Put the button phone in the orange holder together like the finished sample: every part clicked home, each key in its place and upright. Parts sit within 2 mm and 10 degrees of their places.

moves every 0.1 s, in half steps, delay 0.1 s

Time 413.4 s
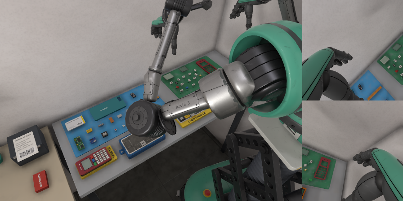C549 R594621459500600499470501595096t515488623i521606624m504606625r487607622l472604602e647637406 L516618422500600500531500405096t515512623i521394624m504394625r488393622l472396602e498618334

hold
B500502504
B498508513
B496516525
B494524537
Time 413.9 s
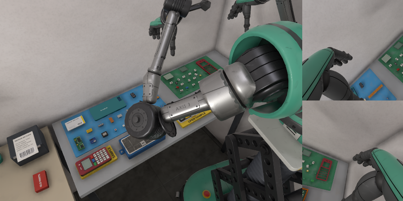C549 R588621457500600499466501594096t515488623i521606624m504606625r487607622l472604602e642637405 L512618418500600499535499406096t515512623i521394624m504394625r488393622l472396602e496618328

B493531549
B491536559
B489541566
B488544572
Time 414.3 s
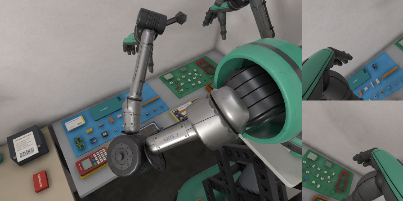C549 R560621445500600499453501588096t515488623i521606624m504606625r487607622l472604602e625637403 L490618395501600500548499412096t515512623i521394624m504394625r488393622l472396602e489618309

B487546575
B486547576
B487546575
B488544572
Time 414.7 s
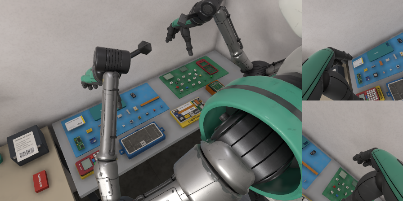C549 R522621418501600499435501576096t515488623i521606624m504606625r487607622l472604602e595637392 L465618353501600500566500425096t515512623i521394624m504394625r488393622l472396602e484618270

B489541567
B490536559
B492530549
B494523538
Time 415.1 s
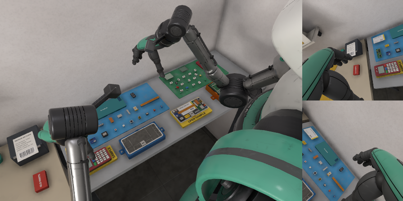C549 R494621385501600500420501560096t515488623i521606624m504606625r487607622l472604602e568637373 L451618311501600501580500441096t515512623i521394624m504394625r487393622l472396602e488618229

B497516526
B499508514
hold
hold
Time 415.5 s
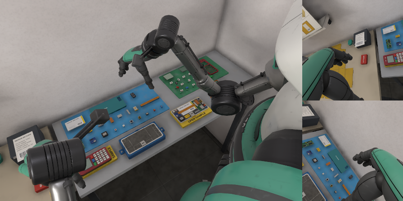C549 R488621377501600500417501556096t515488623i521606624m504606625r487607622l472604602e562637369 L449618300501600501583500445096t515512623i521394624m504394625r488393622l472396602e490618220

hold
hold
hold
hold
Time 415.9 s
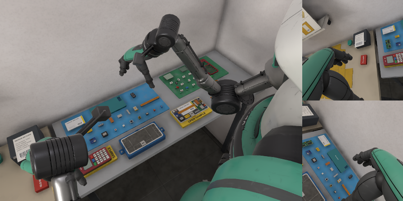C549 R488621378501600500417501556096t515488623i521606624m504606625r487607622l472604602e562637369 L449618301501600500583500445096t515512623i521394624m504394625r488393622l472396602e490618220

hold
hold
hold
Ri499500500m500491500r500498500
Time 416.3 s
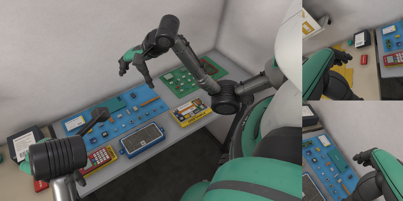C549 R488621378501600500417501556096t515488623i521606624m504606625r487607622l472604602e562637369 L449618301501600500583500445096t515512623i521394624m504394625r488393622l472396602e490618220

Ri497500500m500470494r500475500l501490505
Ri495500500m501447474r501445484l504460505
Ri495500500m502449453r502440459l507438484
Rm502469457r502461446l506447457
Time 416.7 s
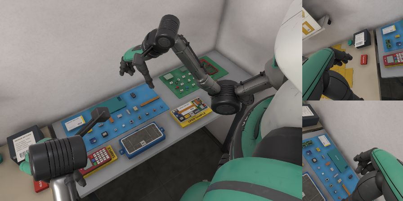C549 R488621378501600500417501556076t515488623i517605624m505554601r488554606l476564607e562637369 L449618301501600500583500445096t515512623i521394624m504394625r488393622l472396602e490618220

Rm501490474r502486461l503475454
Rl500497473
Rr500500495l500501491
Rl500501497
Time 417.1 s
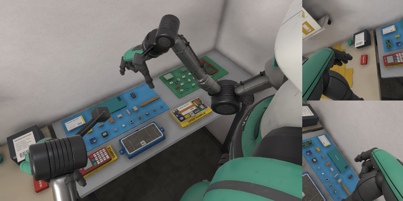C549 R488621378501600500417501556072t515488623i515605624m506544575r490540567l478539561e562637369 L449618301501600500583500445096t515512623i521394624m504394625r488393622l472396602e490618220

hold
Rl501500499
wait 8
R522510514500502500500t500505502i500490502e526506525
R546520533t500510501i500484500e554512553
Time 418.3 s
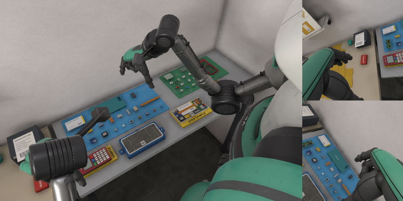C549 R488621378501600500417501556072t515488623i515605624m506544575r490540566l479539560e562637369 L449618301501600500583500445096t515512623i521394624m504394625r488393622l472396602e490618220

R568526550500504500500t500511501i500484497e581510571
R584526558500506500500t500511500i500488491e595510565
R595524565500506500500t500510496i501489484e602514539
R598522567500508500500t500511489i501490486e604518515
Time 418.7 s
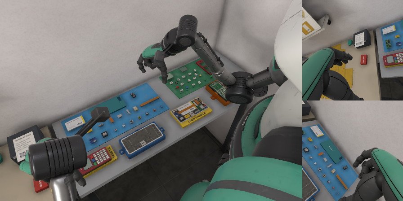C549 R504627389500600500420500560048t515501624i515584619m506544575r490540566l479539560e578639381 L449618301501600500583500445096t515512623i521394624m504394625r488393622l472396602e490618220

R598522567498508499500t500512483i500497492
R599522569498508499500t500509486i500498498
R601524570501508498500t499504499i500496499m500500499l500500499
R601524570501506498500t500513501i502485495m500500497r500500498l500500498
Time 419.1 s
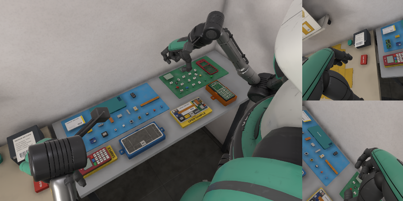C549 R526632404500600499423500564030t516515608i516577608m506544575r490540566l479539560e601643382 L449618301501600500583500445096t515512623i521394624m504394625r488393622l472396602e490618220

R599524569501506498500t500502499i500498499m500500499r501500500l500500499
R598522570501508498500t501512493i501492498m500500498r500500499l500500499
R598522570501508498500t501495496i499508503m500500502r500500501l500500501
R598524570501508498500
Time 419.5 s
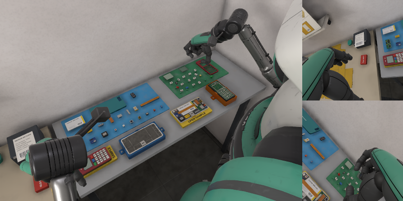C549 R550637421500600500427500568017t516524606i517569606m506544573r490540565l478539559e624643372 L449618301501600500583500445096t515512623i521394624m504394625r488393622l472396602e490618220

R599526569501508498500t500493500r500500501
R601528570500508500500
R598528570500508500500e521498473
R595530568501508498500e516498482
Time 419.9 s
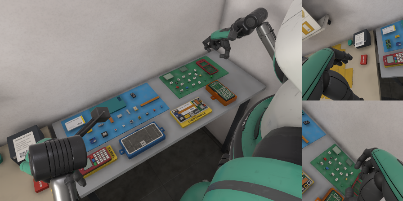C549 R569642434499600499430500572027t516518606i516576608m506544575r490540566l478539560e630642366 L449618301501600500583500445096t515512623i521394624m504394625r488393622l472396602e490618220

R586532560501508498500
R571530549
R550530536501504498500
R531528522
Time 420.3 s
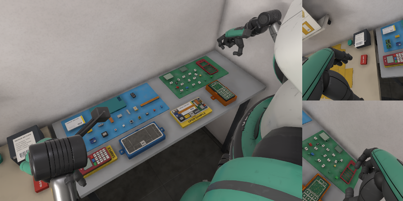C549 R587650447500600500434500575027t516517606i516576608m506544575r490540566l478539560e634641363 L449618301501600500583500445096t515512623i521394624m504394625r488393622l472396602e490618220

R515516510
hold
hold
hold
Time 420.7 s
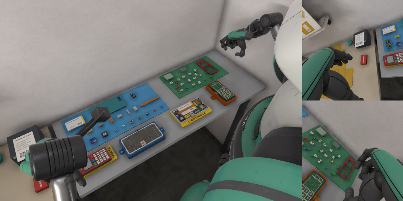C549 R589652448500600500434500575027t516517606i516576608m506544575r490540566l478539560e634641362 L449618301501600500583500445096t515512623i521394624m504394625r488393622l472396602e490618220

hold
R487520502500482500500t500503500i500497500
R475540504499460502500t501508500i501491500
R465554506499442502500t501512500i501488500
